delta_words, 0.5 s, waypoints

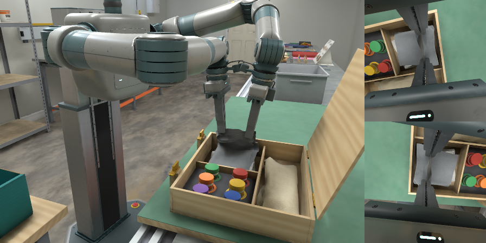R 134 336 847, 12 99 -6, -39 -1 -92, 2. L 218 337 809, -12 99 4, 39 1 92, 3. Base. Camera 447, 0 35 94, 100 -1 0

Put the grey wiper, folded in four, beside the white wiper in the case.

R left 12 down 23 near 31 tipnear 1 cw 5 tipleft 1 L left 14 down 20 near 38 tipnear 2 cw 5 tipleft 1 close 3 B500499500
